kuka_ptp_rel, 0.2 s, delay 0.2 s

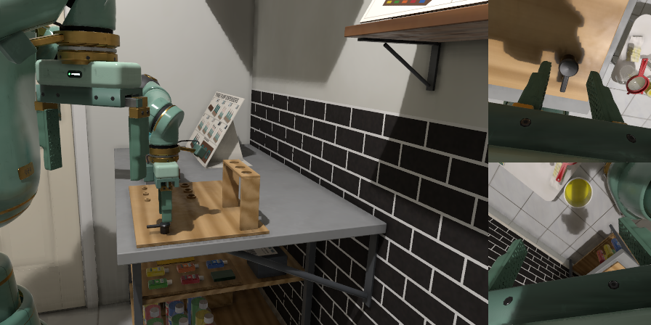R joints 58 62 -39 123 145 -149 43, 385 -314 257, -1 0 -100, -94 34 0, 110. L joints 69 20 -89 96 95 -102 -56, 418 46 58, 1 -1 -100, 26 -97 1, 44. Torso joints 361. Base. Camera 536 -784 375, 6 97 -23, 100 -6 3

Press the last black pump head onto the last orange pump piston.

L: PTP_REL {A1 -0.81, A2 -0.16, A3 -0.10, A4 -0.65, A5 -1.06, A6 0.66, A7 -0.62}
